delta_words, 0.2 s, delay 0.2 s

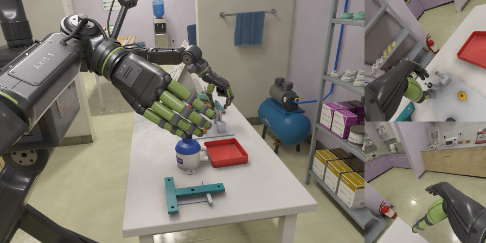R 8 168 444, 70 66 28, 36 0 -93, 96, tips 15 -12 123, 21 106 124, 4 106 125, -13 107 122, -28 104 102. L 124 392 1019, 1 100 0, -97 1 22, 34, tips 15 -22 124, 24 -71 125, 6 -71 125, -10 -41 66, -22 -39 60. Base. Camera 497, -2 41 91, 100 6 0

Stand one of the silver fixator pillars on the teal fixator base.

R right 0 tipaway 0t500500500i500500500r500500500l500500500 L down 24 tipaway 0 close 1t500500500i500500500m500500500r500500500l500500500 B500500500
